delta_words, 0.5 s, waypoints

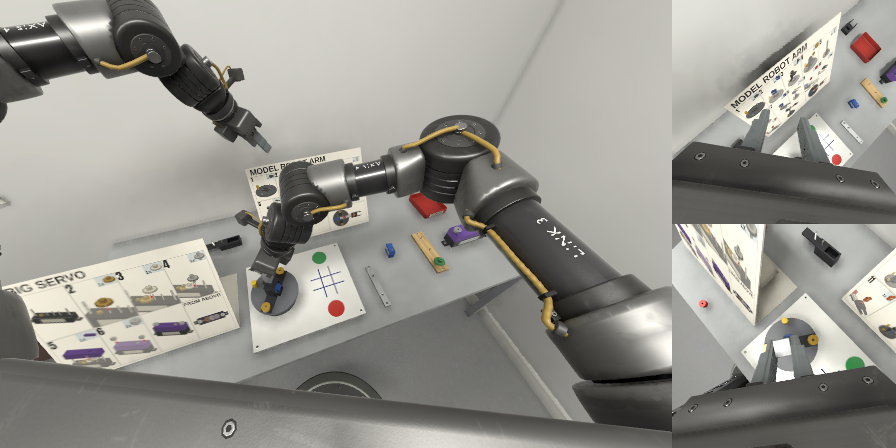R -187 500 286, -48 87 9, 19 0 98, 19. L -202 318 541, 28 87 41, 82 0 -57, 40. Base. Head 5 50. Camera 723, 0 77 64, 100 0 0

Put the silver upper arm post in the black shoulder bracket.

R right 1 down 12 tipaway 0 close 18 L right 0
